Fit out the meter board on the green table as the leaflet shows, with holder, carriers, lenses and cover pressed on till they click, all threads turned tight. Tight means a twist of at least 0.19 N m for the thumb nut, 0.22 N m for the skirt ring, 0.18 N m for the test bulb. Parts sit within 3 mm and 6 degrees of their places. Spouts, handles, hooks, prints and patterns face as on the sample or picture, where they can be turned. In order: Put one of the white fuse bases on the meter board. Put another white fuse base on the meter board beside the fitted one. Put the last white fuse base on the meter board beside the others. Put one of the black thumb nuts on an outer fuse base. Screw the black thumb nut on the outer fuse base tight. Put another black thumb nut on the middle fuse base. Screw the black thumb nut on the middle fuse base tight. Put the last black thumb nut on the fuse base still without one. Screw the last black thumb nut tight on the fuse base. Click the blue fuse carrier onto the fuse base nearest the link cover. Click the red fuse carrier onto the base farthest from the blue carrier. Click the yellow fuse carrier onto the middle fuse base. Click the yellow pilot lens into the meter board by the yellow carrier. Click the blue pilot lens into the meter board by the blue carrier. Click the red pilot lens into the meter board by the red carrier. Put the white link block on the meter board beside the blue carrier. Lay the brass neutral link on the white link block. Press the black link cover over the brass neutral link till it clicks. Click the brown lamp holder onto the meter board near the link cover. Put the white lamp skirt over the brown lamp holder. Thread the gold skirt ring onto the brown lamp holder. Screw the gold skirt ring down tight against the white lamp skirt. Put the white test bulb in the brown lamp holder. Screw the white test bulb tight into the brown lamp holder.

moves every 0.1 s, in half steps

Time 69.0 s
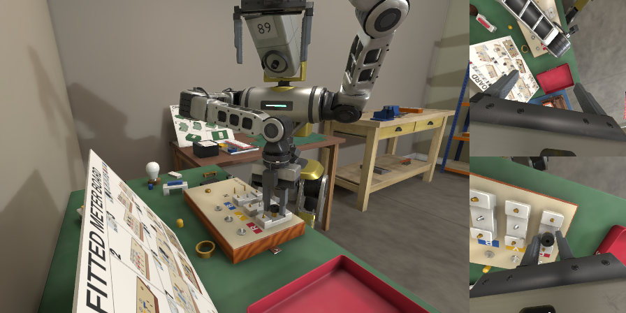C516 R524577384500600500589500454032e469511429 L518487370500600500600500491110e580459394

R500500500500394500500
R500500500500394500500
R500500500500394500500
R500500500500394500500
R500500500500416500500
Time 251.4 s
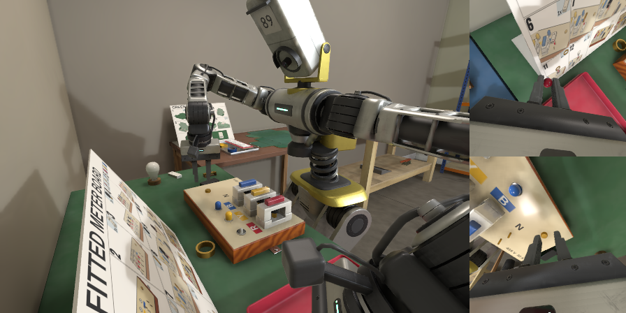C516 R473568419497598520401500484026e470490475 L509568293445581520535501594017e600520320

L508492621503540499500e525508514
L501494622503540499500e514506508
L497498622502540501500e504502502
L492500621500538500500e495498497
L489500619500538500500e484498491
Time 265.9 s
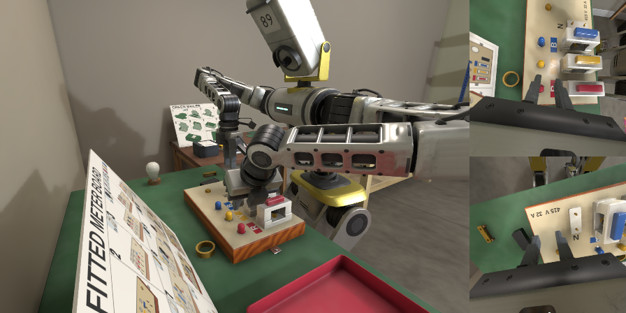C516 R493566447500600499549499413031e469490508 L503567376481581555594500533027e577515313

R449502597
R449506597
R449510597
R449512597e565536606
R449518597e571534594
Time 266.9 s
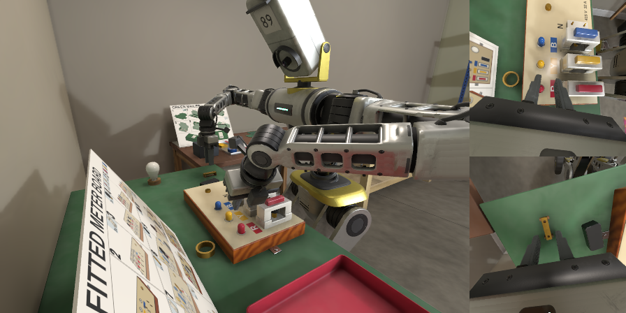C516 R471580490501600499549499413031e496509556 L503567376481581555594500533027e578515313

R496528503
R498510499
R498502499
hold
R500500500
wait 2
R502508501
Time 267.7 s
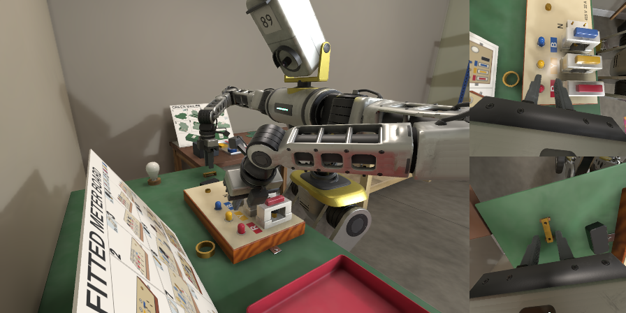C516 R471583490500600500549500413031e496510555 L503567376481581555594500533027e577515313

R502518501
R502528501
R500530500
R500526500
R500518500
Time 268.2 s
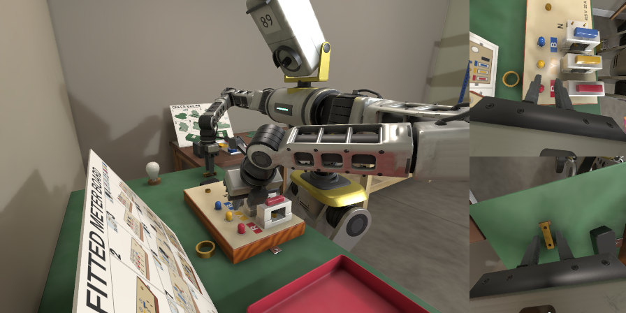C516 R471589490501600500549500413031e494511555 L503567376481581555594500533027e577515313

R500510500
hold
hold
R500500500499500502469
hold
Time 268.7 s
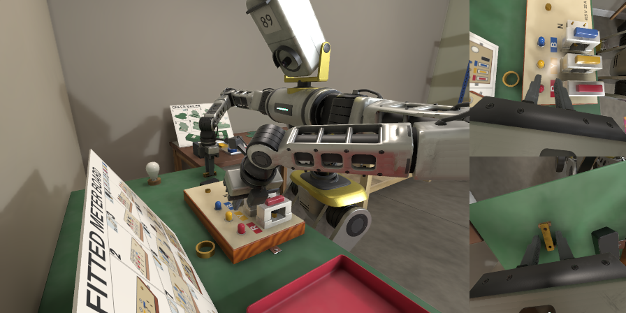C516 R471590490500600500549500413017e494511554 L503567376481581555594500533027e577515313

hold
hold
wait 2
R501476498
R505454491
R518438464
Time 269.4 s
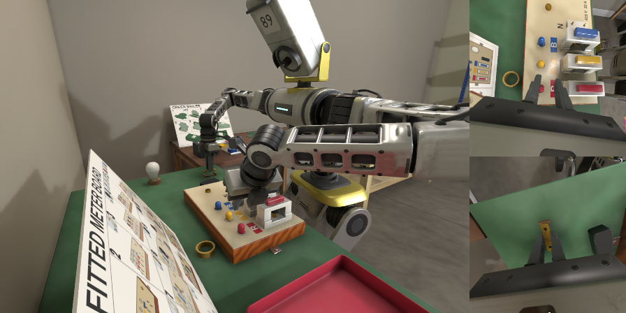C516 R471585490500600499549500413014e495511555 L503567376481581555594500533027e577515313

R532434438
R544442417
R549456406
R551468400
R552472398
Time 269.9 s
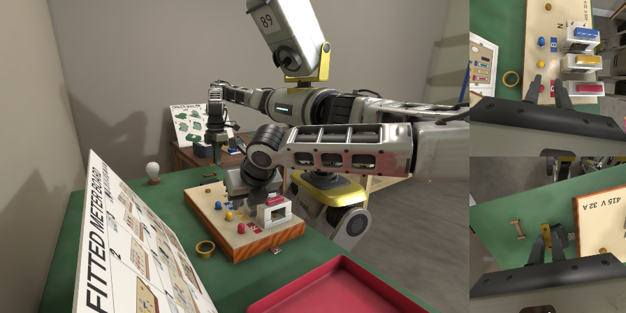C516 R482572468499600500549501413014e479501538 L503567376481581555594500533027e577515313

R554476397
R554480397e449466373
R553484397e463470365
R553490397e475480363
R551508400e486496364
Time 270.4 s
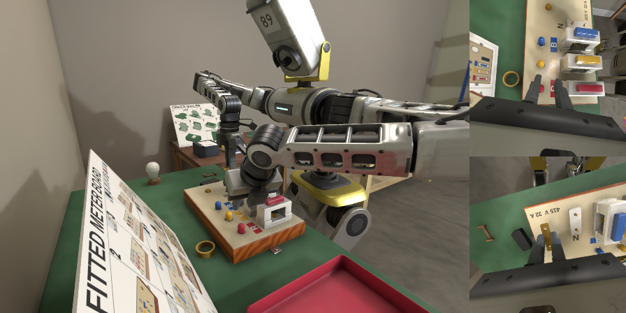C516 R496567441499600500549501413014e467493504 L503567376481581555594500533027e577515313

R547524411e494510378
R529540443e499518419
R512546475e497524460
R501532494
R498514499
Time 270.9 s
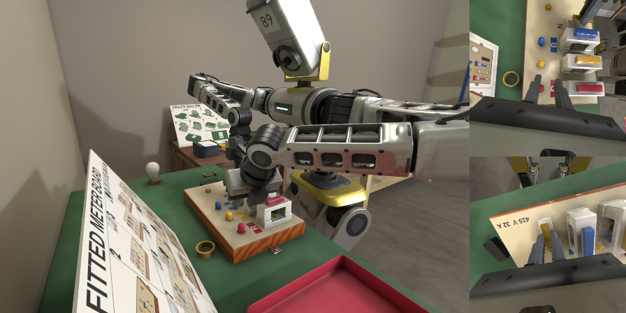C516 R503575428500600500549500413014e466497485 L503567376481581555594500533027e577515313

hold
hold
hold
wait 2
R499506502
R499512502
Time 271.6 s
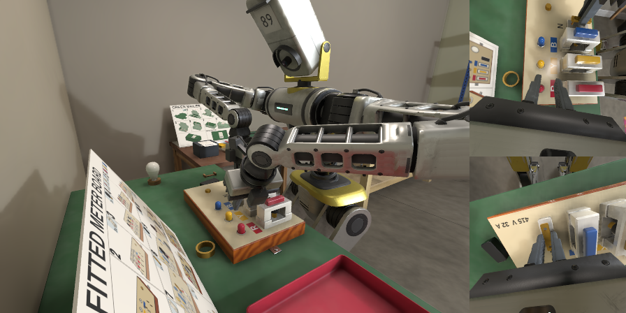C516 R503577428500600500549500413014e465498485 L503567376481581555594500533027e577515313

R500514500
R500512500
R500510500
R500510500
R498510499
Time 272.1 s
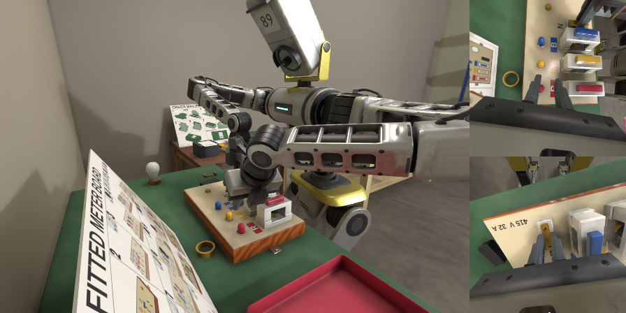C516 R503580428500600500549500413014e465500484 L503567376481581555594500533027e577515313

R498508499
R500504500
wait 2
R500504500500500500510
R500502500500500500509
hold
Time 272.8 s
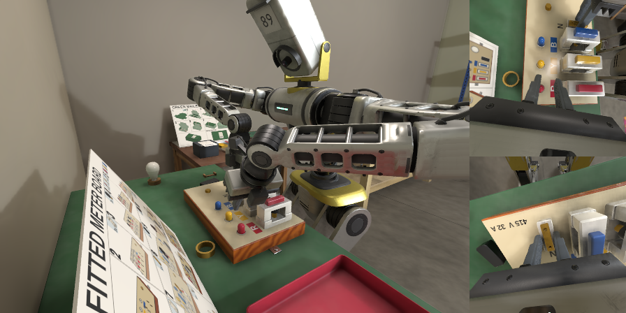C516 R503580428500600500549500413023e465500484 L503567376481581555594500533027e577515313

hold
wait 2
R500482500
R500460500
R494434499500504500500
R484416496500508500500
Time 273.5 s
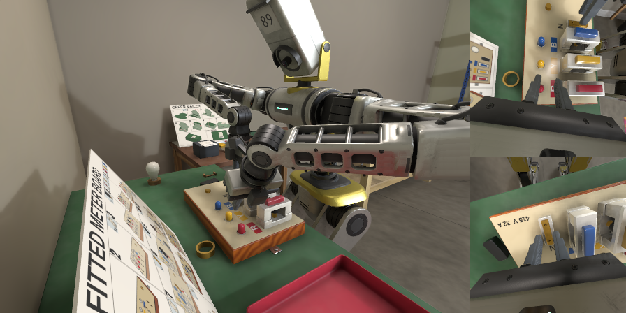C516 R502573428500600500548500412023e466496486 L503567376481581555594500533027e577515313

R469406490502510501500
R458406486502510501500 L499498502500500500540
R446412482500512500500 L498484508496498500540
R440418481500512500500e512468516 L493470521492496498540
R434422479500512500500e512470507 L481468551489492496529e434468500
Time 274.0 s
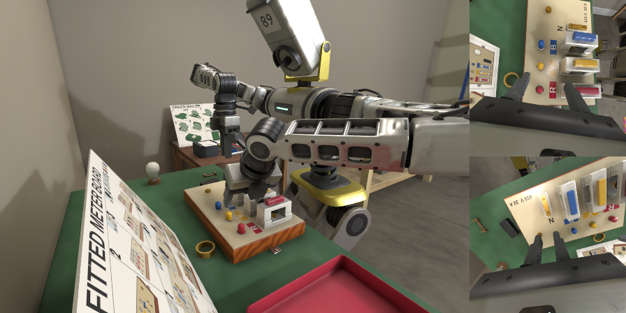C516 R491549424499600500539500408023e469486492 L502564378481583553594500534069e575514313

R431422476500512500500e512476500 L470478579485490494500
R428426476500510500500e509482491 L464490594482488492500
R428428476500510500500e511480483 L465500600482488492500
R428428476500512500500 L465506600482488492500
R428428476500512500500 L463510601482488490500
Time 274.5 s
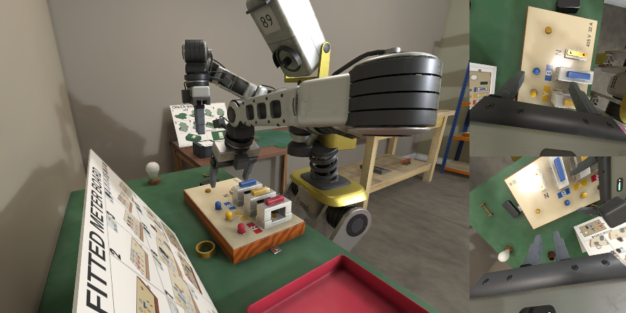C516 R472529418500600500529500404023e472481490 L494562402482591537590500543089e539500320

R428430476500510500500 L463512601484488491500
R433438477500510500500 L465514600484488491500e377466610
R451454482501508503500 L466516598484488491500e395470620
R469470490501506503500 L465518600482488490500
R484486496 L465520600482488490500
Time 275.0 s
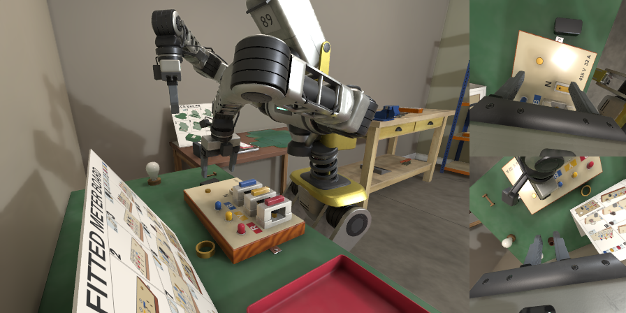C516 R457514413500600501521501402023e475477480 L484566428488597520585500553089e507492350

L467522601485488490500
L468526599485490490500
L468532594485490490500
L470542587485490490500
L477554574487490491500
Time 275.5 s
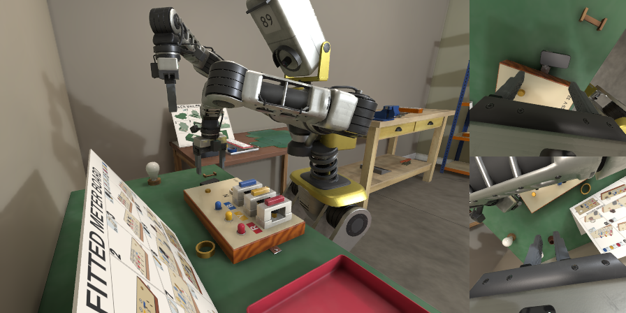C516 R457514413500600501521501402023e475477480 L476574454497600505579500562089e495498384

L486556547490492492500
R500500500 L493548517
L497528501
L499512497
L500504500500500500500
